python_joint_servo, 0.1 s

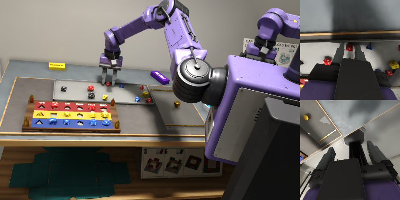R joints 120 19 86 108 86 105 -126, 358 19 1114, 0 0 -100, 0 -100 0, 94. L joints 116 17 -37 71 51 -61 -30, 501 565 888, 1 0 -100, 15 -99 0, 33. Torso joints 770. Base. Camera -661 319 1519, 86 3 -50, 15 -97 19
right.servo_j([2.101, 0.337, 1.494, 1.893, 1.501, 1.833, -2.197])
right.gripper.move(0.094)
left.servo_j([2.023, 0.293, -0.654, 1.245, 0.895, -1.059, -0.528])
left.gripper.move(0.033)
torso.move(0.770)
base.move(0.000, 0.000, 0.000)

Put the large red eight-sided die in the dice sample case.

left.servo_j([2.017, 0.291, -0.656, 1.236, 0.892, -1.069, -0.516])
left.gripper.move(0.017)
